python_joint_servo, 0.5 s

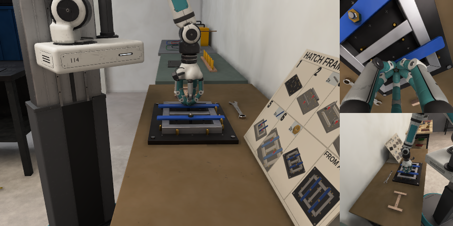R joints -57 31 128 1 21 -86, 273 336 925, 0 0 -100, -80 60 0, 13, tips 0 -15 146, 13 -5 145, 8 11 145, -8 12 145, -15 -4 146. Torso joints 791. Base. Camera 1029 -380 1255, -72 60 -34, 64 77 -1
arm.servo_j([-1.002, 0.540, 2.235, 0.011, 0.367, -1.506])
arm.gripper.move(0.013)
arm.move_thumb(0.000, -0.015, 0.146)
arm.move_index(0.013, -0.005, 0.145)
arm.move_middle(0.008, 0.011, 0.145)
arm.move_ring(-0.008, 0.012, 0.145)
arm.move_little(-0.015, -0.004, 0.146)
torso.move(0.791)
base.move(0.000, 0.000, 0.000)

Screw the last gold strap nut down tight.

arm.servo_j([-1.006, 0.540, 2.234, 0.003, 0.368, -0.443])
arm.gripper.move(0.000)
arm.move_thumb(0.000, -0.009, 0.142)
arm.move_index(0.005, -0.001, 0.141)
arm.move_middle(0.003, 0.005, 0.141)
arm.move_ring(-0.005, 0.006, 0.141)
arm.move_little(-0.006, -0.002, 0.141)
